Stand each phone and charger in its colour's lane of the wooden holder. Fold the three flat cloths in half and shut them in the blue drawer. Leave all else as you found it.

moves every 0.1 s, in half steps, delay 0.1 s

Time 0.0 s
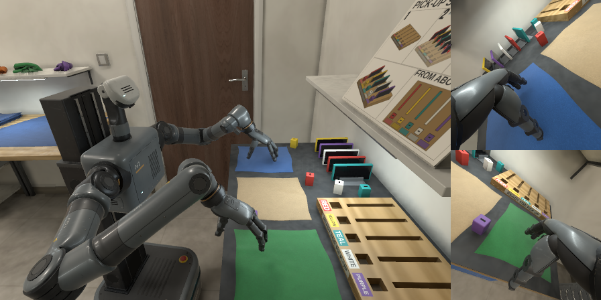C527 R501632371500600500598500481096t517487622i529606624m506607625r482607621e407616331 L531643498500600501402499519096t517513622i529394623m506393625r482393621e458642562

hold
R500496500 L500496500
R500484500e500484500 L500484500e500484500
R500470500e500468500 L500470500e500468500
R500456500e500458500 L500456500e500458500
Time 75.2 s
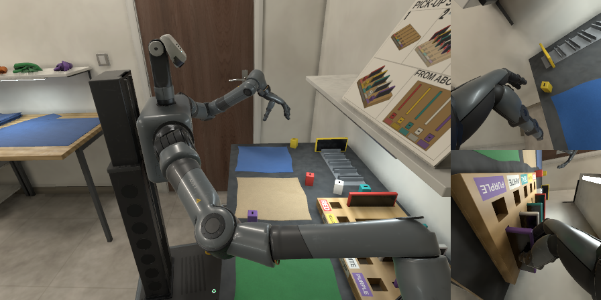C527 R602636339571570502499499600006t517536623i524558625m506558625r486543556e489604346 L555613544499600500401499485096t517513622i529394623m506393625r482393621e465612580

hold
R500500500
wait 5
Rt503523491i499487494m500489494
Rt501507498i500496499m500497499
Rt500499500i500501500m500501500
Rt500499500i500501500m500501500
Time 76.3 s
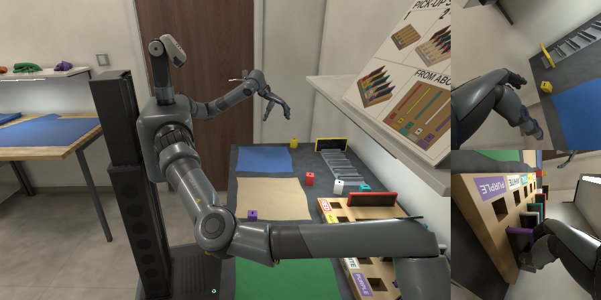C527 R602636339571570502499499600006t517535624i525558625m506558625r486543556e489604346 L555613544499600500401499485096t517513622i529394623m506393625r482393621e465612580

Rt500498500i500502500m500502500
Rt500498500i500502500m500502500
Rt500494500i501506500m500506500r500499502
Rt500490500i501511500m500510500r500498506
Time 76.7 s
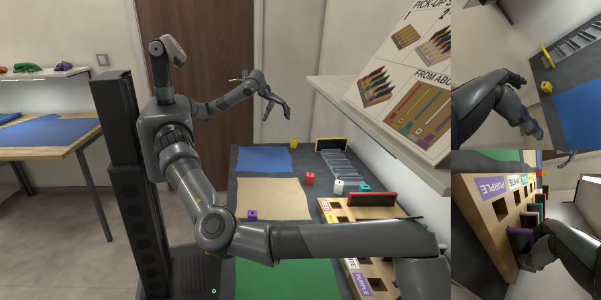C527 R602636339571570502499499600014t517531624i525562625m506562625r486543557e489604346 L555613544499600500401499485096t517513622i529394623m506393625r482393621e465612580

Rt500490500i501510500m500511500r500497506
Rr500498507
Rr500499505
hold
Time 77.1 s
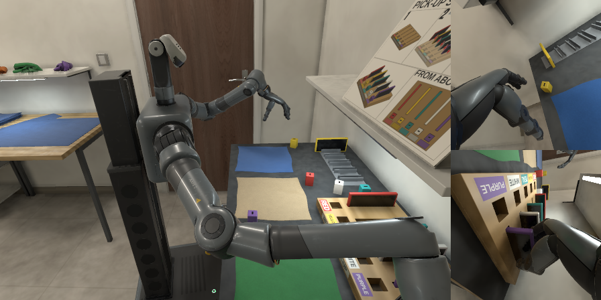C527 R602636339571570502499499600034t516522624i526572625m506572625r487540565e489604346 L555613544499600500401499485096t517513622i529394623m506393625r482393621e465612580

hold
Rr500500501
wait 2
R491492499
R483482502500502500500
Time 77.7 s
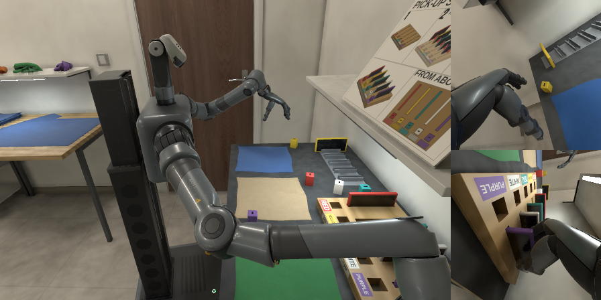C527 R601636339571570502499499600034t516521624i526572625m506573625r487540567e489603345 L555613544499600500401499485096t517513622i529394623m506393625r482393621e465612580

R472472500500504500500
R464464502500504500500
R454454503500504500500
R449448512499504502500
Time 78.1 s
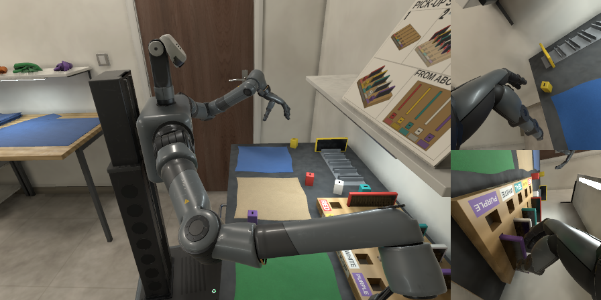C527 R594628339571570499502499600034t516521624i526572625m506573625r487540567e479601340 L555613544499600500401499485096t517513622i529394623m506393625r482393621e465612580

R457456538499504502500
R474468566e455480486
R491484583500502500500
R502494593
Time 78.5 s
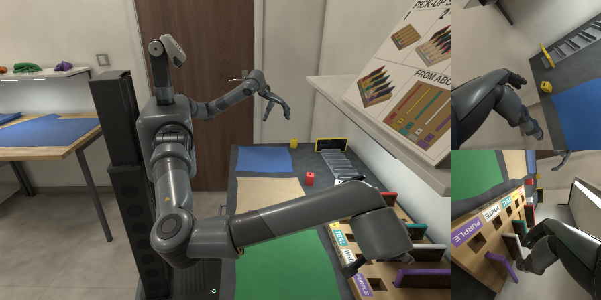C527 R588621348571570497505500600034t516521624i526572625m506573625r487540567e470598337 L554613544499600500401499485096t517513622i529394623m506393625r482393621e465612580

R506502594
R507500592e505486499
R506498594e510480499
R505498595e518480501
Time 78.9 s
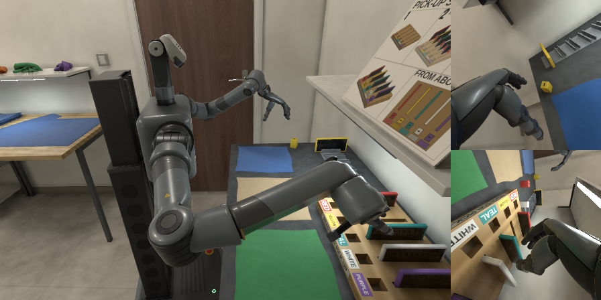C527 R589621371571571496505500600034t516521624i526572625m506573625r487540567e470594337 L555613544499600501401499485096t517513622i529394623m506393625r482393621e465612580

R504500593e520482502
R504500593e528480504
R506500594
R506498594
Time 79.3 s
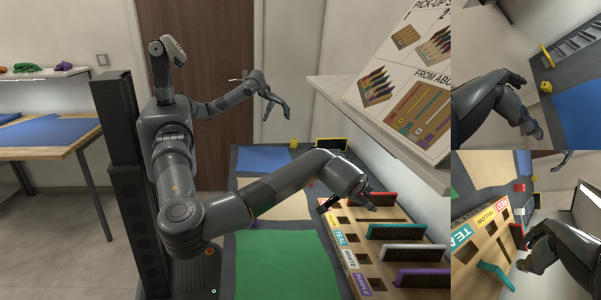C527 R590621391571571496506500600034t516521624i526572625m506573625r487540567e475590337 L555613544499600501401499485096t517513622i529394623m506393625r482393621e465612580

R506498594
R506500594
R505500591502498501500
R504500593
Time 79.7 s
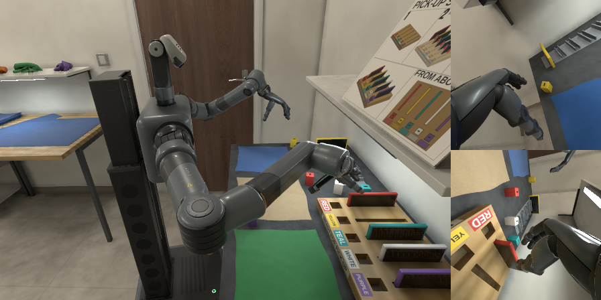C527 R591621409571571496505500600034t516521624i526572625m506573625r487540567e482591340 L555613544499600501401500485096t517513622i529394623m506393625r482393621e465612580

R506500594
R506500594
R504498593
R506498594
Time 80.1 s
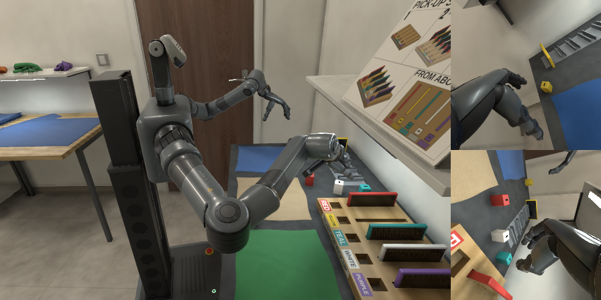C527 R593621432570571497505500600035t516521624i526572625m506573625r487540567e497601349 L555613544499600501401499485096t517513622i529394623m506393625r482393621e465612580

R507500592
R506500594
R504500593
R504500593
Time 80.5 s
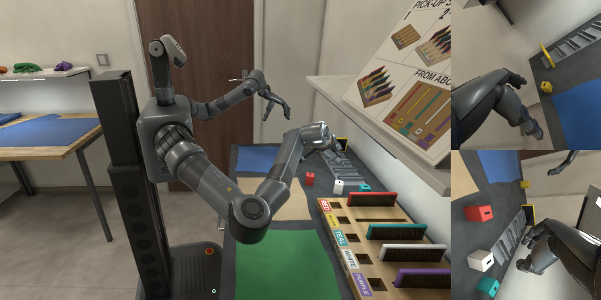C527 R594621452571571497505500600035t516521624i526572625m506573625r487540567e509608362 L555613544499600501401499485096t517513622i529394623m506393625r482393621e465612580

R505500591
R505500591
R506500594
R506500594
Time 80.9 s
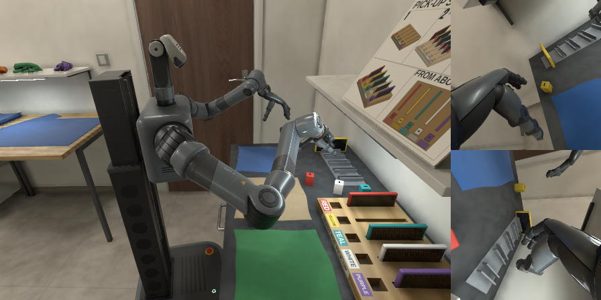C527 R595621472571571496505500600035t516521624i526572625m506573625r487540567e518610377 L555613544499600501401499485096t517513622i529394623m506393625r482393621e465612580

R506498594
R505498591
R505500591
R505500591
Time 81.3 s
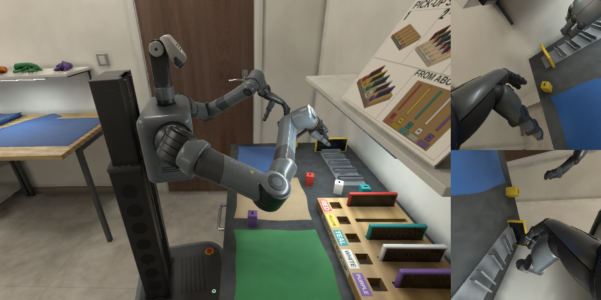C527 R597621492571571496505500600035t516521624i526572625m506573625r487540567e524610394 L555613544499600501401499485096t517513622i529394623m506393625r482393621e465612580

R504498585
R504498581
R506500570
R505502563502500501500
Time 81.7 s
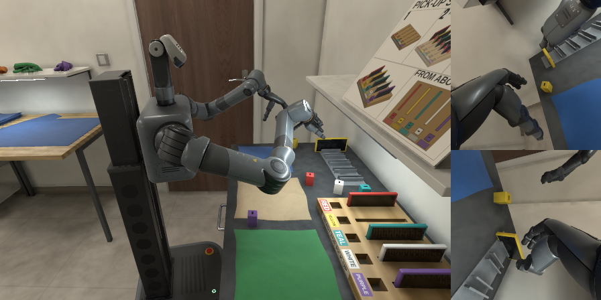C527 R598621509571570496505500600035t516521624i526572625m506573625r487540567e527608410 L555613544499600501401499485096t517513622i529394623m506393625r482393621e465612580

R511508548
R517516535
R521520519
R522520506
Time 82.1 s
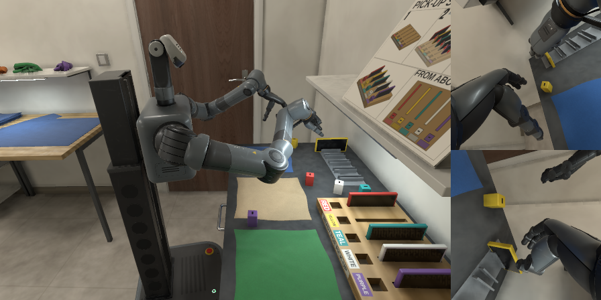C527 R600623517570571496505500600035t516521624i526572625m506573625r487540567e527606417 L555613544499600500401499485096t517513622i529394623m506393625r482393621e465612580

R517516498
R511512497
R505506499
R502502501
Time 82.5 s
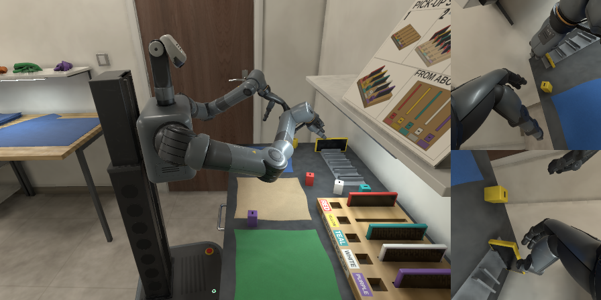C527 R604626517571571497505500600035t516521624i526572625m506573625r487540567e527606419 L555613544499600500401499485096t517513622i529394623m506393625r482393621e465612580

hold
hold
R505504499
R513512498
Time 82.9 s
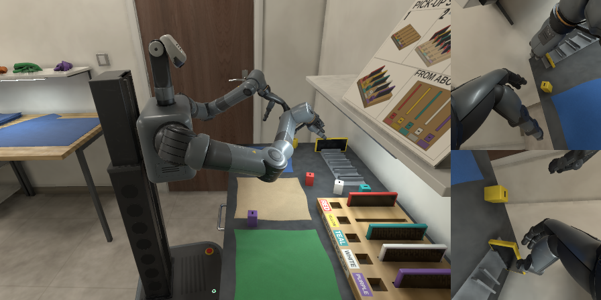C527 R604627517571571497505500600035t516521624i526572625m506573625r487540567e527606420 L555613544499600500401499485096t517513622i529394623m506393625r482393621e465612580

R520520498
R524522498
R524524498
R524524498
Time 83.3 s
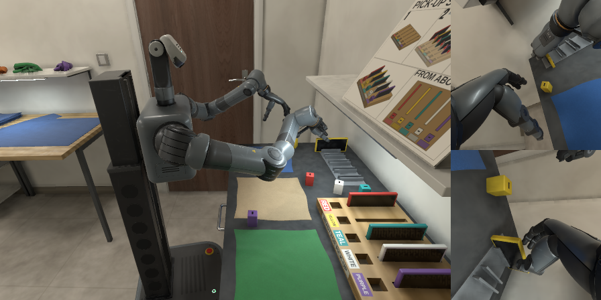C527 R609632517571571497505500600035t516521624i526572625m506573625r487540567e526606422 L555613544499600500401499485096t517513622i529394623m506393625r482393621e465612580

R522522499
R519518499
R514514499
R508510498
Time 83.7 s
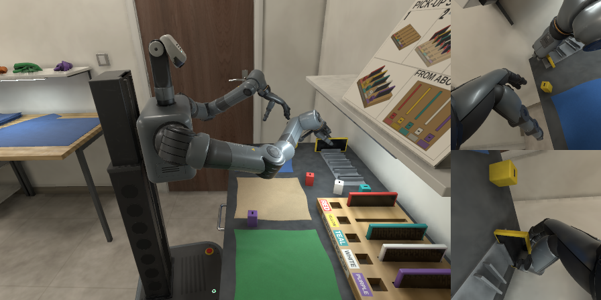C527 R613636517571571497505500600035t516521624i526572625m506573625r487540567e526606424 L555613544499600500401499485096t517513622i529394623m506393625r482393621e465612580

R503504499
hold
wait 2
Rt500506500i499494500m500494500
hold
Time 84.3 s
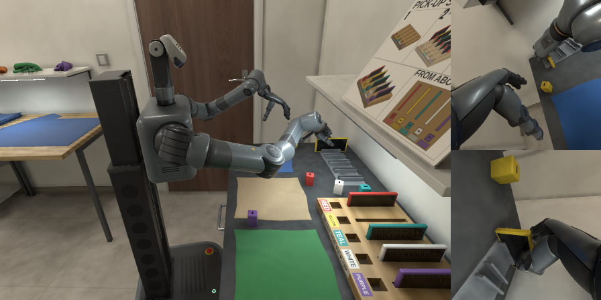C527 R614636517571571497505500600033t516522624i526571625m506572625r487540567e526606425 L555613544499600500401499485096t517513622i529394623m506393625r482393621e465612580

Rt500506500i499494500m500494500
Rt500505500i499493500m500493500
Rt500504500i499494500m500494500
Rt500505500i499493500m500493500
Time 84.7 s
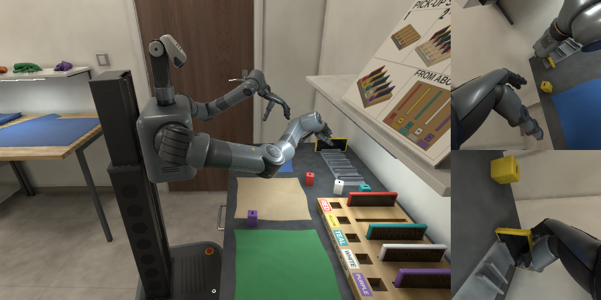C527 R614636517571571497505500600017t517529624i525562625m506563625r487540567e526606425 L555613544499600500401499485096t517513622i529394623m506393625r482393621e465612580

Rt500505499i499493499m500493499
Rt500505499i499493499m500493499
Rt500501500i500497500m500494500
Rt501507498i500496498m500497498
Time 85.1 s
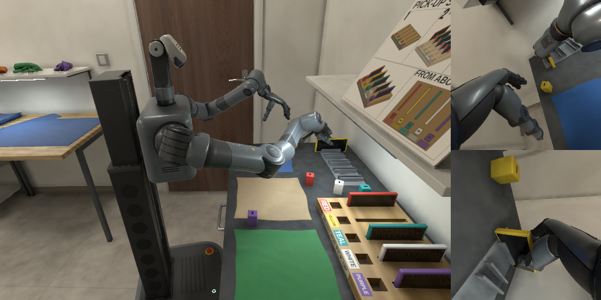C527 R614636517571571497505500600009t516531624i524557625m506557625r487540567e526606425 L555613544499600500401499485096t517513622i529394623m506393625r482393621e465612580

Rt502520493i499491496m500493495r500500498
Rt504532486i499486493m500488492r500500497
Rt504533485i499484493m500486492
Ri499483493m500485492r500500497
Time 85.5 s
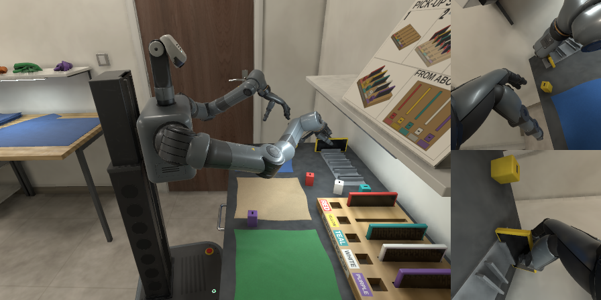C527 R614636517571571497505500600006t516534623i524557624m506557624r487540564e526606425 L555613544499600500401499485096t517513622i529394623m506393625r482393621e465612580

R500498500t505531486r500500497
hold
Rr500500497
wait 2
R498490499r500501498
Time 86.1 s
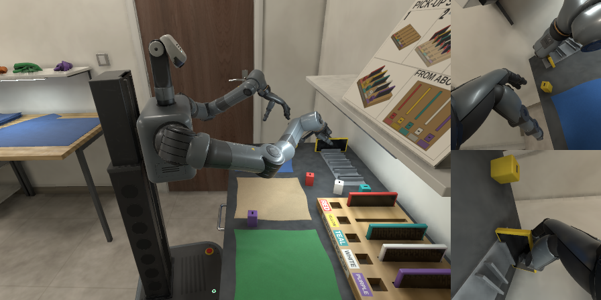C527 R614636517571571497505500600006t516534623i524557625m506557624r487540560e526606425 L555613544499600500401499485096t517513622i529394623m506393625r482393621e465612580

R498480499
R500468500498500499500
R497462498r500501498
R484454491
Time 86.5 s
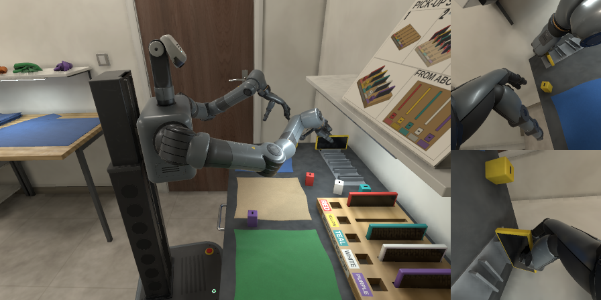C527 R614631517571571496505501600006t516534623i524557625m506557624r487541558e527604424 L555613544499600500401499485096t517513622i529394623m506393625r482393621e465612580

R471456483
R457458471
R446462462
R439462453
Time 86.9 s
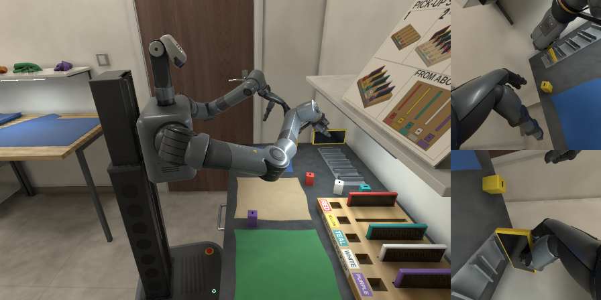C527 R607623512571570496505500600006t516534623i524557625m506557624r487542556e528604418 L555613544499600500401499485096t517513622i529394623m506393625r482393621e465612580

R437460445
R446468434
R457476422
R474488413
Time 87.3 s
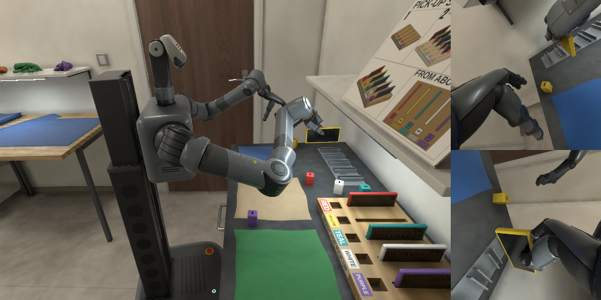C527 R594615497571570497505500600006t516534623i524557625m506557624r487542556e526608398 L555613544499600500401499485096t517513622i529394623m506393625r482393621e465612580

R488494410
R492498405
R495498405500498500500
R495500405
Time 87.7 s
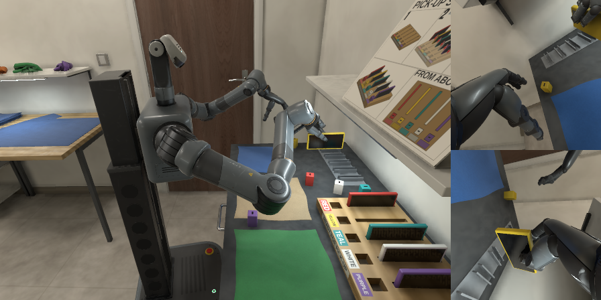C527 R592615478571570497504500600006t516534623i524557625m506557624r487542556e520610381 L555613544499600500401499485096t517513622i529394623m506393625r482393621e465612580

R497500406
R497498406e460482426
R495498405497500501500
R494498406
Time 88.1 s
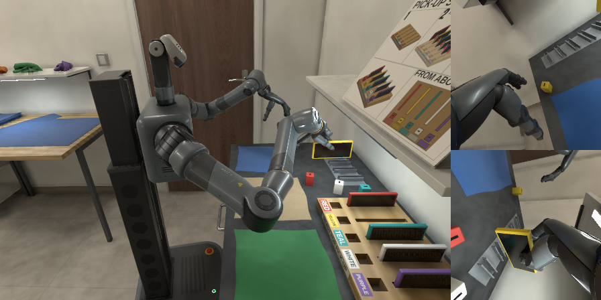C527 R591614457571570497504500600006t516534623i524557625m506557624r487542556e511607365 L555613544499600500401499485096t517513622i529394623m506393625r482393621e464612580

R495500409
R496498407
R496498407500500500500
R494498406
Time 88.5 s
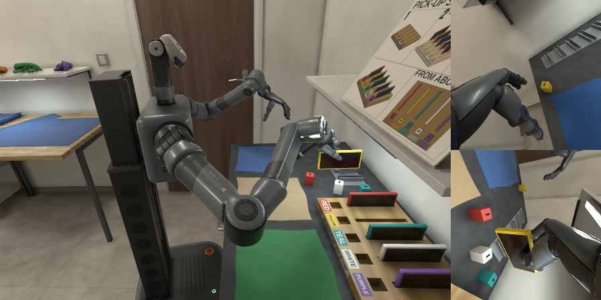C527 R590615437571571497503500600006t516534623i524557625m506557624r487542556e499602351 L555613544499600500401499485096t517513622i529394623m506393625r482393621e464612580

R494498406
R496498407
R496498407
R496498407498500499500
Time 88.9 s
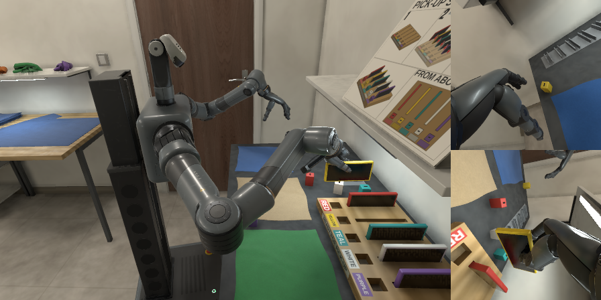C527 R589614417571571498503500600006t516534623i524557625m506557624r487542556e486595342 L555613544499600500401499485096t517513622i529394623m506393625r482393621e464612580

R495498412
R497500417
R501502422499500502500
R514510436
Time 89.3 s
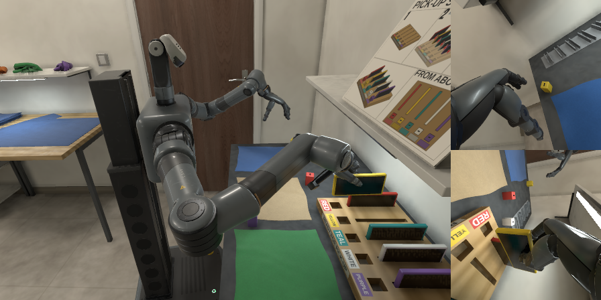C527 R588615401571570498503501600006t516534623i524557625m506557624r487542556e478591339 L555613544499600500401499485096t517513622i529394623m506393625r482393621e464612580

R528518452
R538524471
R542526487
R540526498
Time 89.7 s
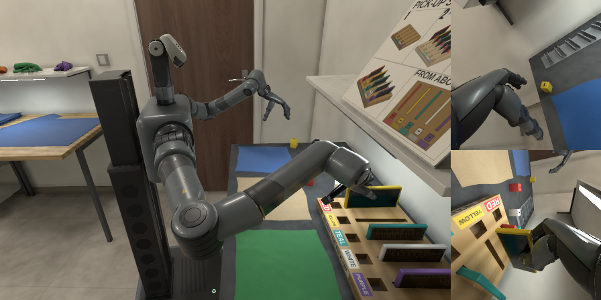C527 R596620392571571498503501600006t516534623i524557625m506557624r487542556e481596340 L555613544499600500401499485096t517513622i529394623m506393625r482393621e464612580

R537524500
R532520497
R527518497
R519518499
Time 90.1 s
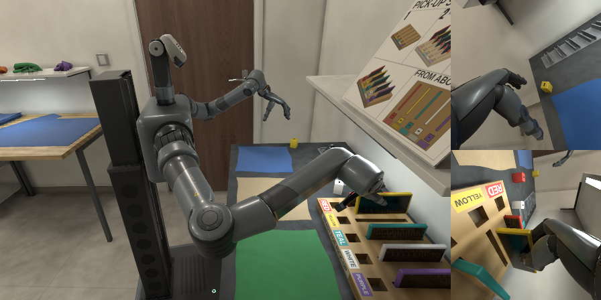C527 R603625392570571498503501600006t516534623i524557625m506557624r487542556e487600343 L555613544499600501401499485096t517513622i529394623m506393625r482393621e464612580

R512516500
R504512500
R500508500
R500506500
